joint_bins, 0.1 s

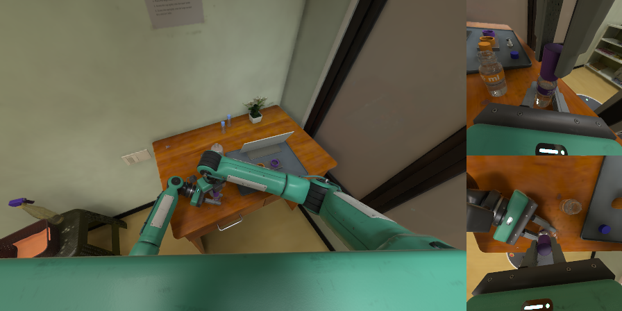R joints 44 7 -74 92 -136 98 41, 466 70 97, 1 0 -100, 55 -83 1, 27. L joints 7 8 -10 77 80 -90 81, 463 59 21, -17 -93 -32, -98 18 0, 31. Torso joints 725. Base. Head -1 52. Camera 129 -1 776, 62 -1 -79, -2 -100 0

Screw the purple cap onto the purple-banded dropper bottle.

128 128 128 128 127 129 169 48 128 128 128 128 128 128 128 60 128 128 128 128 128 128
